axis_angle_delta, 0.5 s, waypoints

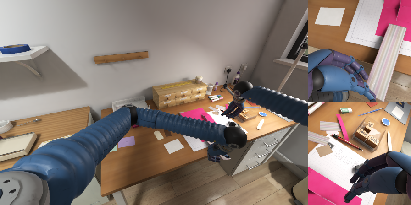R 886 -96 119, -8 40 -91, 64 -68 -36, 20, tips 15 24 144, 23 59 143, 6 59 142, -10 60 137. L 600 -110 49, 30 -49 -82, 6 -85 53, 27, tips 15 -20 145, 23 -63 141, 6 -63 142, -10 -64 138. Camera 98 38 676, 73 37 -57, 44 -90 -2

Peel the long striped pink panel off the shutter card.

right position: 0.0 0.0 0.0; gripper: 2.0; thumb: 0.0 -0.1 -0.1; index: 0.0 0.0 0.0; middle: 0.0 0.0 0.0; ring: 0.0 0.0 0.0
left position: -1.1 -1.1 -0.5; rotation: -0.39 -0.12 0.91 21.9; gripper: 2.8; thumb: 0.0 0.0 0.0; index: 0.0 0.0 0.1; middle: 0.0 0.0 0.0; ring: 0.0 0.0 0.0
